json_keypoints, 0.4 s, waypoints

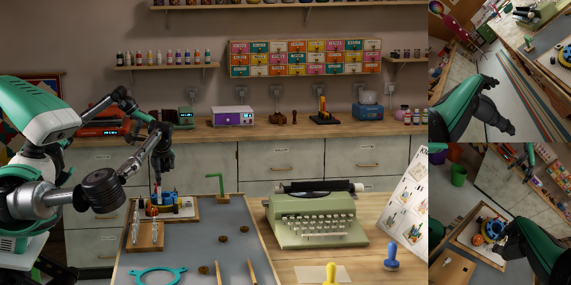R 467 46 157, 0 -1 -100, -1 100 -1, 0, tips 15 38 124, 16 58 125, 7 45 62, -10 42 56, -22 42 51. L 418 431 200, 0 -1 -100, -100 0 0, 96, tips 15 12 123, 21 -106 124, 4 -106 125, -13 -107 122, -28 -104 102. Base. Camera 527 -1713 701, 7 97 -23, 100 -8 -2
{"right": {"points": [467.7, 46.6, 276.9, 467.3, 35.9, 156.9, 467.1, 55.9, 156.8], "thumb": [15.1, 38.1, 124.2], "index": [15.8, 58.4, 124.9], "middle": [6.7, 44.9, 62.5], "ring": [-10.0, 41.8, 56.3], "little": [-21.8, 41.6, 51.0]}, "left": {"points": [418.3, 431.7, 320.4, 360.1, 430.6, 200.4, 476.1, 430.7, 200.3], "thumb": [15.1, 12.0, 123.1], "index": [21.1, -105.7, 124.2], "middle": [4.0, -106.2, 125.3], "ring": [-12.5, -106.9, 121.6], "little": [-28.1, -104.4, 102.2]}, "base": [0.0, 0.0, 0.000]}

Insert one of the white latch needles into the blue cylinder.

{"right": {"points": [478.3, 101.2, 281.7, 478.7, 91.0, 161.7, 478.6, 111.3, 161.7], "thumb": [16.2, 51.1, 119.3], "index": [17.8, 46.4, 120.5], "middle": [6.7, 45.3, 62.2], "ring": [-10.4, 41.5, 56.7], "little": [-21.4, 41.5, 51.0]}, "left": {"points": [418.3, 431.8, 320.2, 360.1, 430.7, 200.3, 476.1, 430.7, 200.1]}, "base": [0.0, 0.1, 0.000]}
